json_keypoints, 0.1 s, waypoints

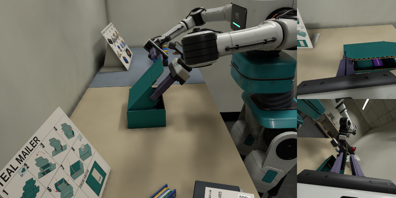R 457 -125 1022, -6 100 0, 71 5 70, 30. L 470 91 934, 69 5 -72, 12 -99 4, 2. Base. Camera 424 1029 1358, 7 -91 -42, -100 -5 -5
{"right": {"points": [465.1, -244.7, 1022.2, 439.6, -126.2, 1004.2, 475.2, -123.7, 1039.2]}, "left": {"points": [386.3, 85.1, 1020.2, 470.8, 80.3, 934.4, 468.3, 102.0, 933.5]}, "base": [0.0, 0.0, 0.000]}

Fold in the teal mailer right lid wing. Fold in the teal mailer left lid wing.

{"right": {"points": [463.8, -233.0, 1021.8, 438.1, -114.5, 1003.8, 473.7, -112.0, 1038.7]}, "left": {"points": [386.4, 85.5, 1019.6, 470.9, 81.2, 933.9, 468.6, 101.1, 933.0]}, "base": [0.0, -0.2, -0.001]}
